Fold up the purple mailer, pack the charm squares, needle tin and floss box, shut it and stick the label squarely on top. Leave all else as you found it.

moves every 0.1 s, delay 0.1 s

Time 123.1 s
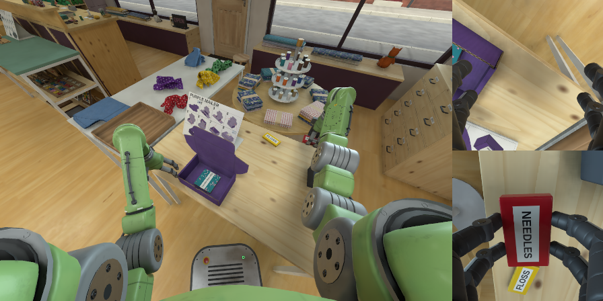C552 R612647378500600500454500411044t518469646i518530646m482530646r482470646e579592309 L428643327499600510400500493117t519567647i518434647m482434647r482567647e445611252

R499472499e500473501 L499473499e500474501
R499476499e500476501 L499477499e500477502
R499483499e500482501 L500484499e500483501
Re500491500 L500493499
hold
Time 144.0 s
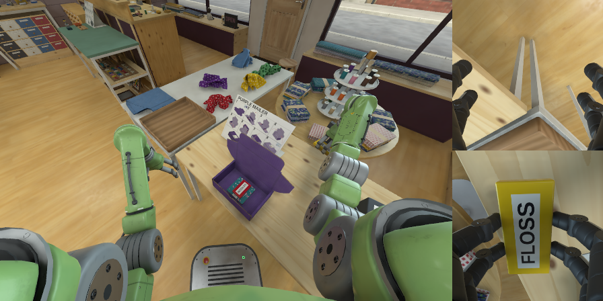C552 R626648367500600500412500452045t518469646i518530646m482531646r482469646e585596302 L428643328499600510400500493117t519567647i518434647m482434647r482567647e445611252

hold
hold
R499498498
R499498497
hold
hold
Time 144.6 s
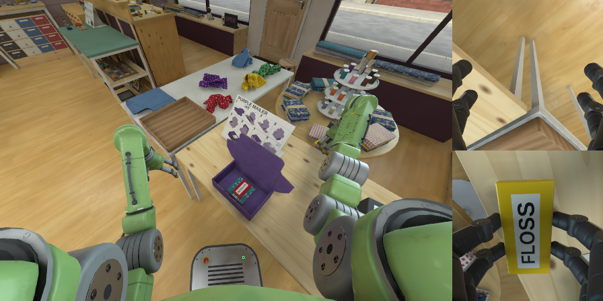C552 R626648367500600500412500452045t518469646i518530646m482531646r482469646e585596302 L428643328499600510400500493117t519567647i518434647m482434647r482567647e445611252

hold
R499496499 L499497499
R499490499e500489501 L499491499e500491501
R499481499e500480501 L499483499e500483501
R499474499e500474501 L499476499e500476501
R499472498e500474501 L499473499e500474502
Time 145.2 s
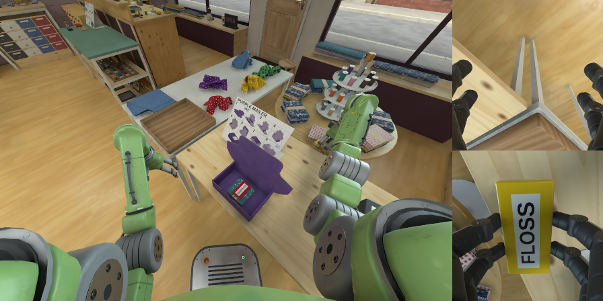C552 R626648367500600500412500452045t518469646i518530646m482531646r482469646e585597302 L428643328499600510400500493117t519567647i518434647m482434647r482567647e445612252

R499472498e500474501 L499473499e500474502
R499476499e500476501 L500477499e500477501
R499484499e500482501 L500485499e500484501
hold
hold
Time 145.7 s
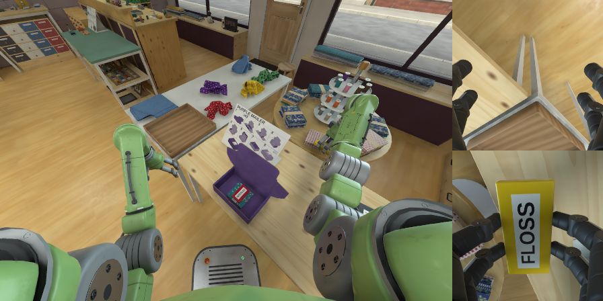C552 R626648367500600500412500452045t518469646i518530646m482531646r482469646e585596302 L428643328499600510400500493117t519567647i518434647m482434647r482567647e445611253

hold
hold
L499499498
B500501499
B499504493
B497509483
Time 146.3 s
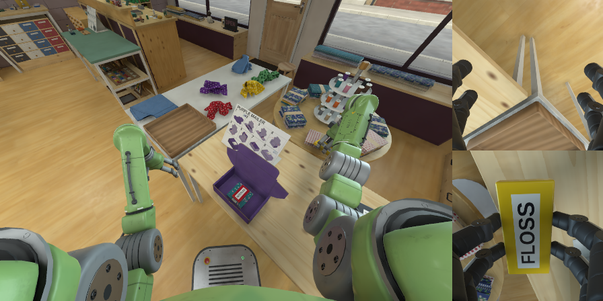C552 R626648367500600500412500452045t518469646i518530646m482531646r482469646e585595302 L428643328499600510400500493117t519567647i518434647m482434647r482567647e445610252

B495516472
B494522462
B493528452
R497497498 B491534442
B490538435
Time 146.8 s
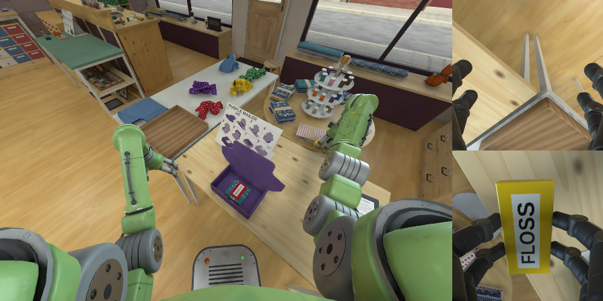C552 R626647367500600500412500452045t518469646i518530646m482531646r482469646e584595302 L428642327499600510400500493117t519567647i518434647m482434647r482567647e444610252

B490541428
B490544423
B489547419
B488549417
B488549415
